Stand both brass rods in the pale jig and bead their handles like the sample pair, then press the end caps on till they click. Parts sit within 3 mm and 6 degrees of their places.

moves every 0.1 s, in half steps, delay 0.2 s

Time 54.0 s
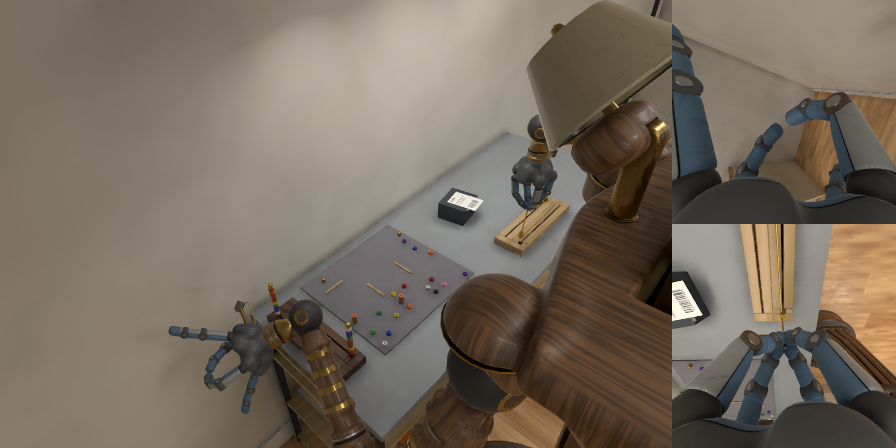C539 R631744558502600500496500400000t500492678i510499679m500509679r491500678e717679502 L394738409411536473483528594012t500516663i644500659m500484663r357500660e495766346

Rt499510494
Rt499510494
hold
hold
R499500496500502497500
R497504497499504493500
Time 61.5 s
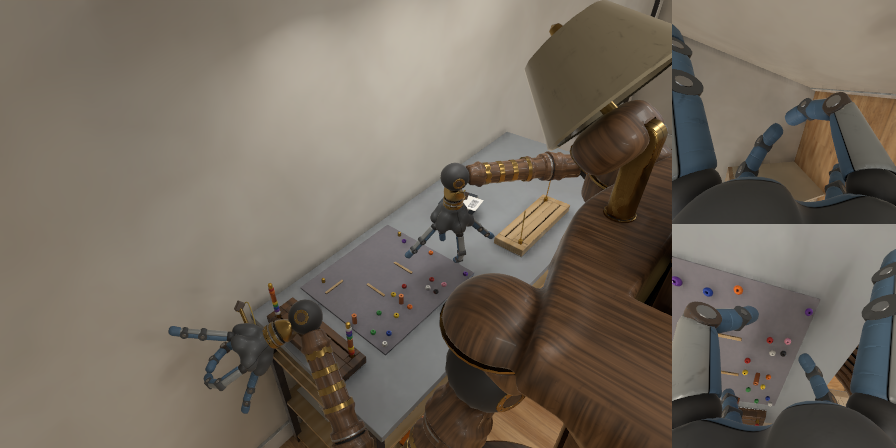C539 R561766533501600500524499403086t500441679i642500661m500546677r355500659e665697537 L394738409411536473483528594012t500516663i644500659m500484663r357500660e496766346

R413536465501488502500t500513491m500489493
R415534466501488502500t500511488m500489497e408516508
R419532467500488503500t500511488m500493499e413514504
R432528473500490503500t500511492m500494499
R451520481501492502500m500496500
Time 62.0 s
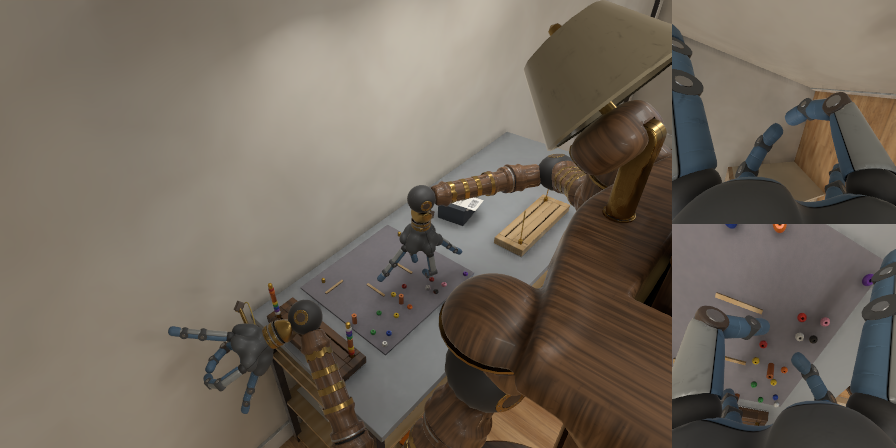C539 R536777524501600500536499407047t500461671i642500661m500528663r355500659e638703542 L393739409411536473483528594012t500516663i644500659m500484663r357500660e496766346

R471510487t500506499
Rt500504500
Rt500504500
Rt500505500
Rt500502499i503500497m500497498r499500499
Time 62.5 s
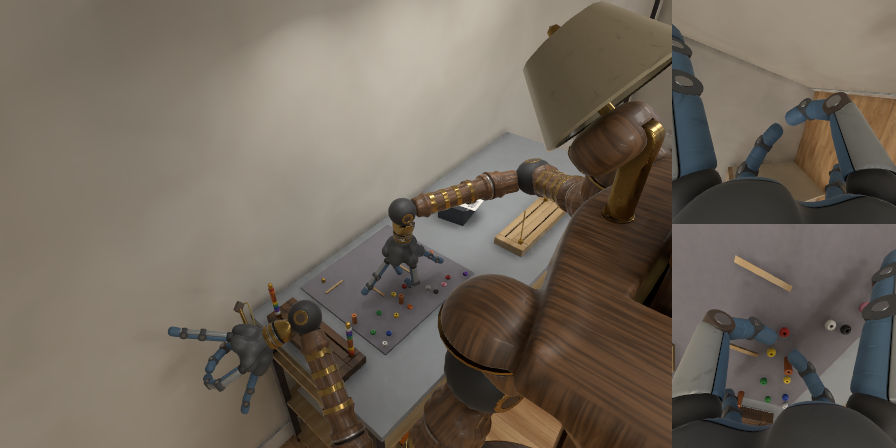C539 R524782519501600500542500409029t500474663i642500661m500522663r355500659e625706541 L393739408411536473483528594012t500516663i644500659m500484663r357500660e496766346

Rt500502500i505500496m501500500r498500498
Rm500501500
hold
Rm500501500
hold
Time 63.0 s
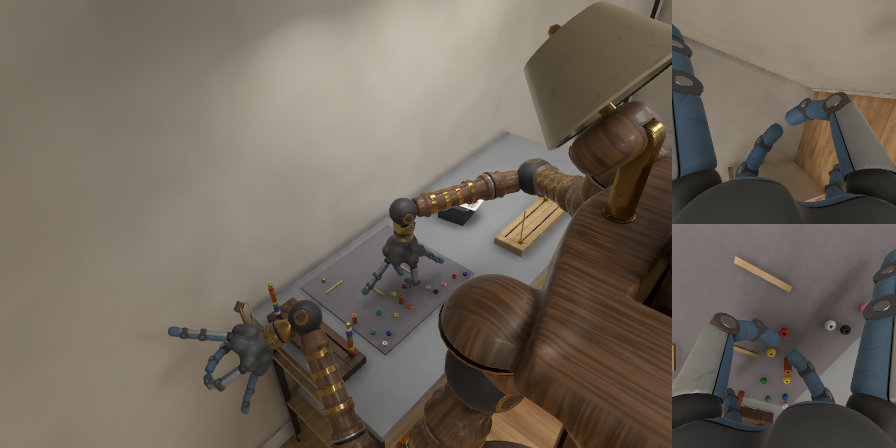C539 R524782519500600500542500409024t500478663i643500660m500521662r356500659e626706541 L393739409411536473483528594012t500516663i644500659m500484663r357500660e496766346

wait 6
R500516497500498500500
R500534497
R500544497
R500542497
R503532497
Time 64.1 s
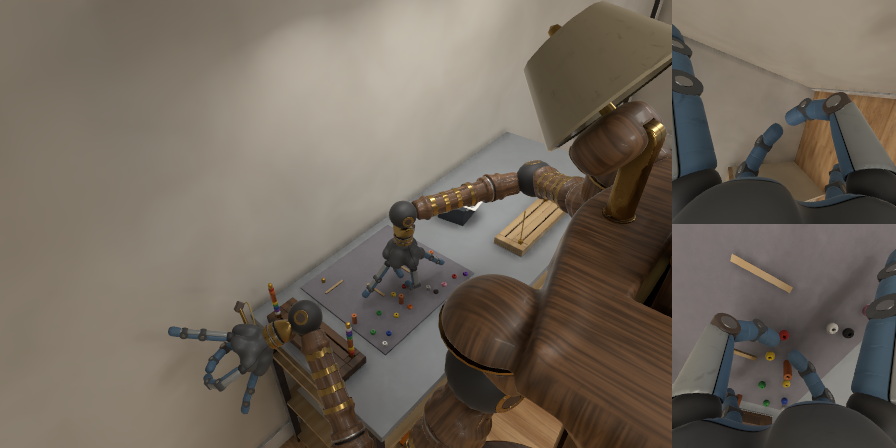C539 R524786519501600500542500409024t500478663i645500659m500522663r356500659e625708540 L393739408411536473483528594012t500516663i644500659m500484663r357500660e496766346

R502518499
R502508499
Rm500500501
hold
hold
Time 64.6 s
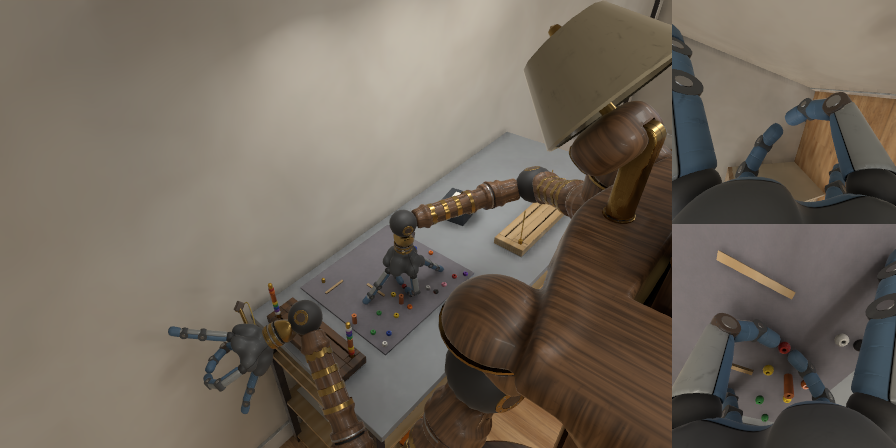C539 R524793519500600500542500409023t500479662i645500659m500522662r356500659e625711539 L393738408411536473483528594012t500516663i644500659m500484663r357500660e496766346

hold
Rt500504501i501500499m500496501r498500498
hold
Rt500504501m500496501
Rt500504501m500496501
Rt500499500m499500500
